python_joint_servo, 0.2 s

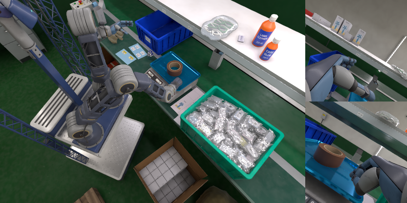R joints -43 46 2 104 137 44 -139, 567 391 146, -8 59 -80, 48 73 49, 0, tips 18 37 68, 15 40 104, 5 36 62, -8 34 56. L joints 97 5 -30 136 95 86 -57, 204 500 410, 99 11 -11, 10 -99 -6, 81, tips 13 10 103, 18 -89 104, 3 -89 105, -11 -90 102. Torso joints 487. Camera 706 -288 1036, -23 46 -86, 93 37 -5
right.servo_j([-0.743, 0.806, 0.043, 1.814, 2.384, 0.777, -2.423])
right.gripper.move(0.000)
right.move_thumb(0.018, 0.037, 0.068)
right.move_index(0.015, 0.040, 0.104)
right.move_middle(0.005, 0.036, 0.062)
right.move_ring(-0.008, 0.034, 0.056)
left.servo_j([1.691, 0.081, -0.527, 2.378, 1.650, 1.493, -0.989])
left.gripper.move(0.081)
left.move_thumb(0.013, 0.010, 0.103)
left.move_index(0.018, -0.089, 0.104)
left.move_middle(0.003, -0.089, 0.105)
left.move_ring(-0.011, -0.090, 0.102)
torso.move(0.487)

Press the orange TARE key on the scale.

right.servo_j([-0.736, 0.752, 0.008, 1.972, 2.490, 0.870, -2.504])
right.move_index(0.015, 0.040, 0.105)
